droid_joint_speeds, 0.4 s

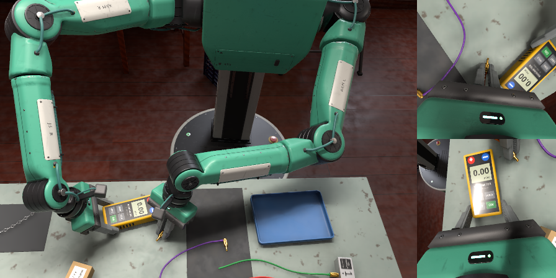R joints -66 135 32 78 -26 65 -112, 615 -365 21, -18 48 -86, 94 34 -1, 65. L joints 68 -10 -72 67 -132 80 36, 644 -227 15, 32 -24 -92, -58 -82 1, 9. Torso joints 533. Camera 1020 -146 921, -60 2 -80, -4 100 5

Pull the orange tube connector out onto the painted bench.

[0.00, 0.00, 0.00, 0.00, 0.00, 0.00, 0.00, 0.24, 0.00, 0.00, 0.00, 0.00, 0.00, 0.01, 0.01, 0.72, 0.000]
